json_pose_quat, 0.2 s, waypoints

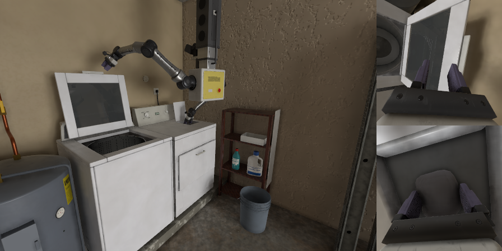R 505 -182 975, 42 7 -91, 14 -99 -1, 83. L 484 734 1598, 38 60 -70, 81 15 57, 42. Base. Camera -1152 1168 1465, 75 -62 -24, -63 -77 0
{"right": {"position": [0.505, -0.182, 0.975], "rotation": [0.019, -0.974, -0.068, -0.216], "gripper": 0.083}, "left": {"position": [0.484, 0.734, 1.598], "rotation": [0.014, -0.524, -0.758, -0.387], "gripper": 0.042}, "base": [0.000, 0.000, 0.000]}

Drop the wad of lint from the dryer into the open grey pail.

{"right": {"position": [0.505, -0.184, 0.974], "rotation": [0.013, -0.974, -0.070, -0.216], "gripper": 0.077}}
